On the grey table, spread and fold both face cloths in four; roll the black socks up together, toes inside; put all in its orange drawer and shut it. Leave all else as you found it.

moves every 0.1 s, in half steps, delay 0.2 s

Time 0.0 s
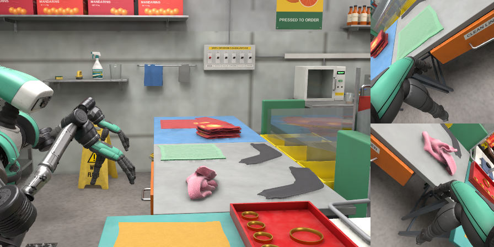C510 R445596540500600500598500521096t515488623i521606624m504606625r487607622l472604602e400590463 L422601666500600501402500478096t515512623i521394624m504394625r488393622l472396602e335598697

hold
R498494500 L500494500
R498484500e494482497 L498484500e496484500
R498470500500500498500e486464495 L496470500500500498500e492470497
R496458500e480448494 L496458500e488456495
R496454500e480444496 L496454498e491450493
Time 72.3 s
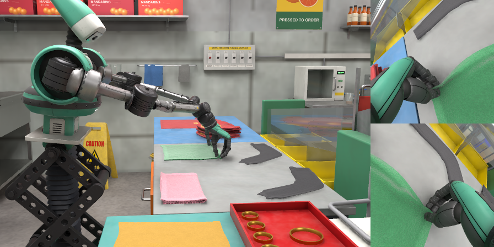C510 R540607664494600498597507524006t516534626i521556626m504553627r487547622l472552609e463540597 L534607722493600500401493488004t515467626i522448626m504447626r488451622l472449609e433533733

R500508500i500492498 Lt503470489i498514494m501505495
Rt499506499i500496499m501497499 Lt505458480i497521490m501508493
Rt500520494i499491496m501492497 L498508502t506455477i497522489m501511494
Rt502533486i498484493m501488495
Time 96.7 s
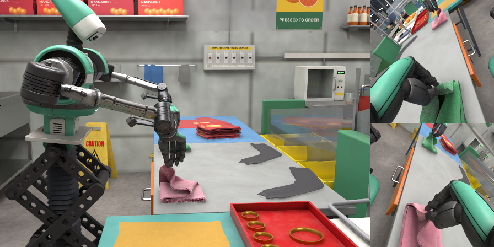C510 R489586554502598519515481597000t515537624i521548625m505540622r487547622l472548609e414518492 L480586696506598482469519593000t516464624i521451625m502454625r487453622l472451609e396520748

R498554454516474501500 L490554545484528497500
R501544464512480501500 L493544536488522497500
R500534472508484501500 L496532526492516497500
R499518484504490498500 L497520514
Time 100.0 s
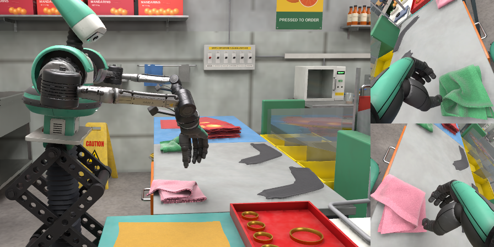C510 R505581542500600500526500597038t515520624i521573625m504573625r487573622l473575609e424521494 L496581705499600500458500591039t515480625i521426625m504426625r488425621l472423609e409525746

R456520524496516502500t500504500i500496500m500496500r500496500l500496500 L493524538469534491500t500509500i500491500m500491500
R450528528496520500500t500503500i500499500m501500500r500498500 L494530544463542489500l501497500
R456540524496518500500t501514496i500493498m501497499 L495542538467536489500l500497500
R468550519498514502500t500501500i500499500m501500500 L498550526479524492500
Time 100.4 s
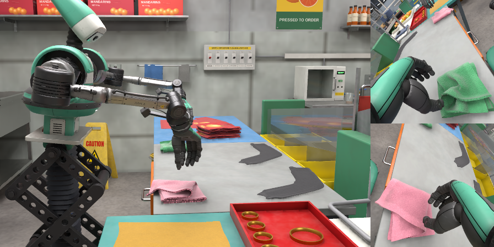C510 R497585547499600498537503593029t516525624i521568625m504569625r488568622l473570609e417519493 L495585711502598479479521596061t515491625i521415625m504415625r488415621l473414609e411529744

R483552511t500510497i500495499m500496499 L499552512490512497500
R494550503t499494502i500502501m499500501 L500548502
R498540498t500502500i500499500m499500500 L498538500500502500500
R498528500t499493502i500503501m500501501 L498528500
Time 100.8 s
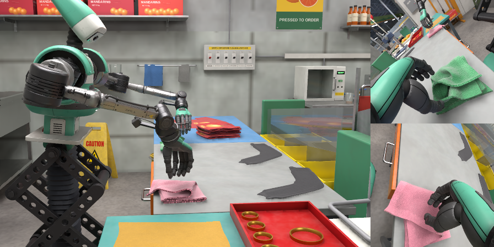C510 R493596549498600497542504591017t516533622i521564624m504567624r488568622l473570609e416519492 L495595714503595468491532594062t515492625i521415625m504415625r488415621l473412609e417535741

L500514500
R500504500
hold
hold
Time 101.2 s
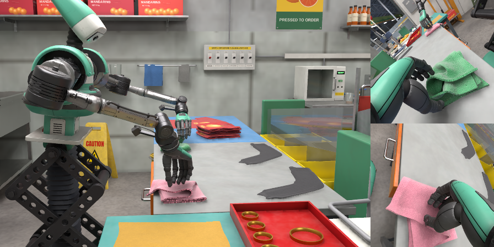C510 R493599549498600497542504591025t515527624i521567625m504568625r488568622l473570609e417520493 L495599714503595468492532594062t515492625i521415625m504415625r488415621l473412609e418537741

R498502500
R498512500500500498500
R498522500
R498520500
R498510500
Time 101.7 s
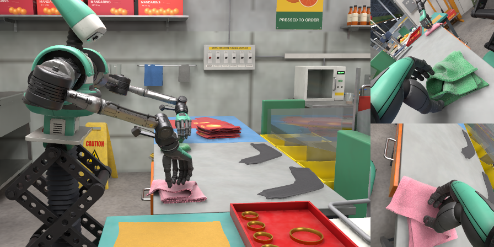C510 R493601549499600497542503591026t515526624i521567625m504568625r488568622l473570609e417521493 L495599714503595469492532595062t515492625i521415625m504415625r488415621l473412609e418537741

hold
R500502500
Rt501500500m500499500
hold
hold
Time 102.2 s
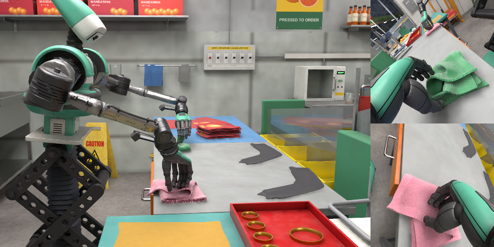C510 R493603549499600497542503591026t515526624i521567625m504568625r488568622l473570609e418521493 L494599714503595469492532595062t515492625i521415625m504415625r488415621l473412609e417537741

hold
Rm499500500
R500502500t500499500
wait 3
R500504500t500504500i500496500m500495500r500495500l500495500 Lt500495500i500505500m500505500r500505500l500504500
hold
Rt500504500i500496500r500495500l500494500 Li500505500m500505500r500505500
Rt500504500i500496500m501495500r500495500l500494500 Lt500496500i500505500m500505500r500505500l500503500
Rt500504500i500496500m501495500r500495500l500494500 Lt500496500i500505500m500505500r500505500l500504500
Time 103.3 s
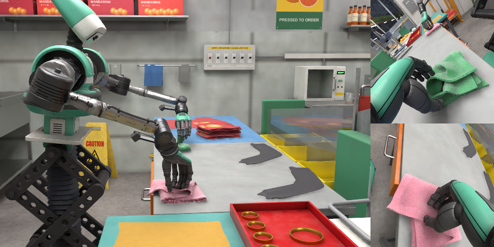C510 R493603549499600497542503591020t515528624i521564625m503563625r487563622l472566610e418521493 L494599714503595469492532595054t515488625i521419625m504419625r488419621l473416610e417537741

Rt500505500i500496500m500495500r500494500l500494500 Lt500496500i500505500m500505500r500505500
Rt500505500i500495500m500495500r500494500l500494500 Lt500496500i500505500m500505500r500505500l500503500
Rt500506500i500495500m500495500r500494500l500494500 Lt500496500i500505500m500505500r500505500l500503500
Rt500506500i500495500m500495500r500494500l500494500 Lt500496500i500505500m500505500r500505500l500503500
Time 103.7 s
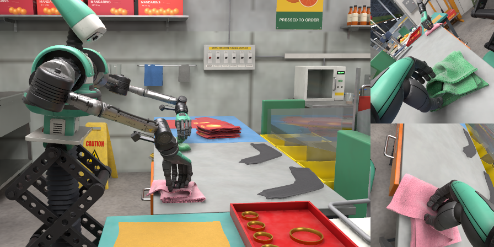C510 R493603549499600497542503591013t515532625i521560625m504558625r487558622l472558610e418521493 L494599714503595469492532595044t515484625i521425625m504425625r488424622l473420610e417537741

Rt500507500i500494500m500494500r500494500l500494500 Lt500495500i500505500m500505500r500505500l500503500
Rt501508499i500493499m500494499r500494499 Lt500495500i500505500m500505500r500505500l500503500
Rt501509499i500493499m500494499l501497499 Lt500495500i500505500m500505500r500505500l500504500
Rt501505499i500493498m500493499 Lt500495500i500505500m500505500r500505500
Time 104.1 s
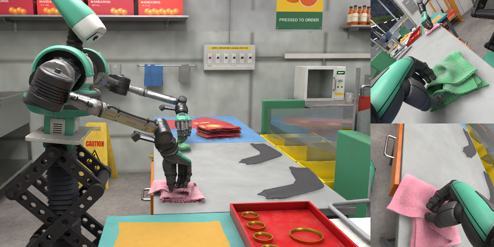C510 R493603549499600497542503591005t514535626i521555626m504554626r487550622l472551610e418521493 L494599714503595469492532595033t515479625i521431625m504431625r488431621l473423610e417537741

R498504498t501507498i500497499m500498499r500499500 Lt500495500i500505500m500505500r500505500l500504500
Rt502524492i499489496m501494497 Lt500494500i500505500m500505500r500505500l500504500
Rt504538483i498483492m501490494 Lt500494500i500505500m500505500r500505500l500504500
Rt506545476i497477489m501487493 Lt500495500i500505500m500505500r500505500l500505500
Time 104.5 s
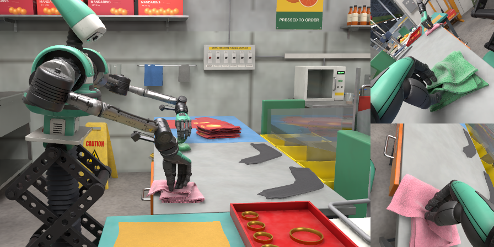C510 R493603549499600497542503591002t515535626i521552626m504551627r487547621l473549609e418521493 L494599714503595469492532595022t515474625i521436625m504436625r488436622l473427610e417537741

Lt500494500i500506500m500505500r500505500l500505500
Lt500494500i500506500m500505500r500505500l500506500
Lt500494500i500506500m500505500r500505500l500506500
Lt500494500i500507500m500505500r500505500l500506500
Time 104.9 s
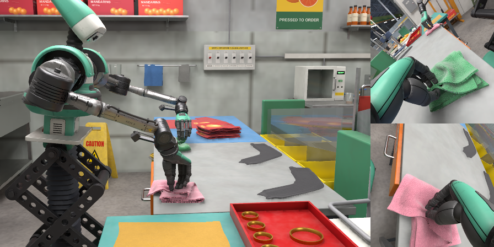C510 R493603549499600497542503591000t514539625i522552626m502550625r487547622l473549609e418521493 L494599714503595469492532595008t515466625i521443626m504443626r488443622l472434610e418537741

Rt506542477 Lt500493499i500508498m500506499r500505500l500506500
Rm503488494 Lt500490499i500508498m500506500r500505500l500506500
Lt500493498i500505498m500504499r500505500l500507500
Lt502477492i498512496m500505497l500509500
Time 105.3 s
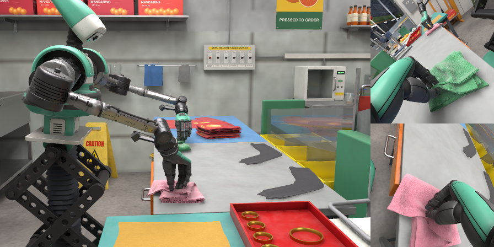C510 R493603549499600497542503591000t515540625i522552626m502550625r487547622l473549609e418521493 L494599714503595469492532595003t515466626i521448626m504448626r488449622l472441610e417537741

Lt504462483i497520491m501509494
Lt506453475i497525488m501512493
hold
Lt506456476
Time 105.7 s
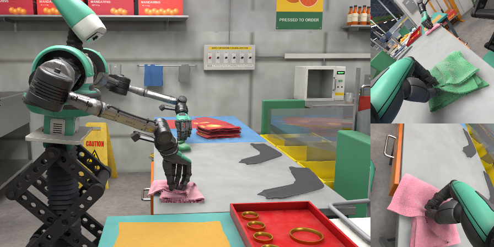C510 R493603549499600497542503591000t516540625i523551626m508550626r487547622l473549609e418521493 L494599714503595469492532595000t514464626i521449626m504449626r488453622l472450610e418537741

R500504500
R502498496502496500500 L504498500
R509490491502490500500 L506498502
R517484485504484498500 L510496505
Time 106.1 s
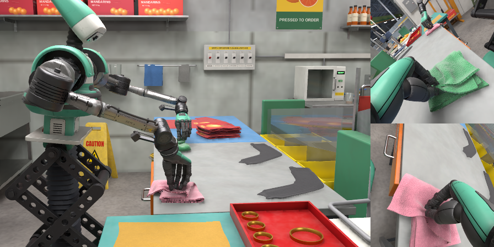C510 R493603549499600497542503591000t516540625i523552626m508550626r487547622l473549609e418521493 L494599714503595469492532595000t514463626i521449626m501450625r488453622l472451610e418537740

R521482484506478499500 L514496505
R523486484508474499500 L516498505
R525492486508472499500 L515500507498500500500
R525496486506472500500 L513502507
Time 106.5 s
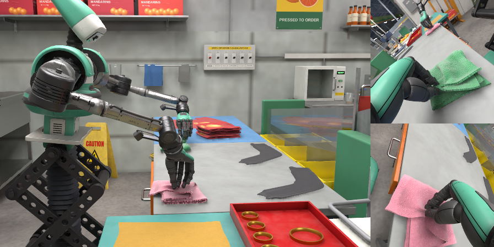C510 R496600546500600500530500595000t516540625i523552626m508550626r487547622l473549609e421523494 L497598715503595468492532594000t514463626i521449626m501450625r488453622l472451610e420538739

R525498486506472500500 L514506505496500500500
R525500488506472499500 L514508505496500500500
R525504488506472499500 L512508505496500500500
R523508490506474500500i496476488 L510508503496500500500
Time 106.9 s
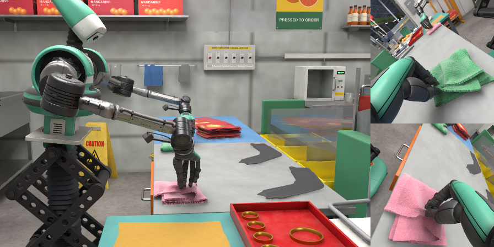C510 R501599544500600505513495599000t516541625i523552626m508550626r487547622l473549609e426526496 L499599716503594467492533594000t514463626i521449626m501450625r488453622l472451610e423539737

R521510494504478500500 L510508503
R514510497504482500500 L508506503498500498500
R510508499502488500500 L504504502
R504504498502494500500 L502504500498500500500
